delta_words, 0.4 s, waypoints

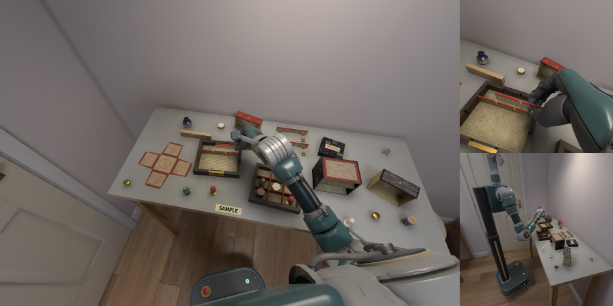R 27 565 416, -45 88 14, 14 -8 99, 0, tips 15 39 124, 24 54 125, 7 54 125, -10 41 63, -21 39 57. Base. Camera 666, 0 83 56, 100 0 0

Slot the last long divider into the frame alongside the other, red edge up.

R left 70 down 23 near 19 tipnear 1 ccw 2 close 1t501504499i500499500m500498499r500500501l501500501
